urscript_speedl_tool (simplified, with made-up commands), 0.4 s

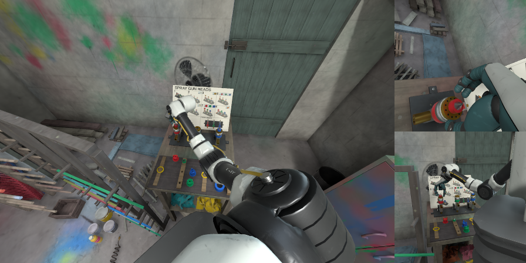R -131 563 612, 0 100 0, -68 0 73, 45, tips 15 17 125, 23 77 126, 6 77 126, -10 40 65, -21 40 57. Base. Head -40 45. Camera 1538, 0 71 70, 100 0 0

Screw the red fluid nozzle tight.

speedl(in_tool([0.003, 0.024, 0.000, 0.00, 0.00, -0.04]), a=5)
rq_move(135)
set_thumb([0.000, 0.000, 0.000])
set_index([0.000, 0.000, 0.000])
set_middle([0.000, 0.000, 0.000])
set_ring([0.000, -0.001, 0.005])
set_little([0.000, -0.003, 0.009])
set_base([0.000, 0.000, 0.000])
set_head([0.00, 0.00])
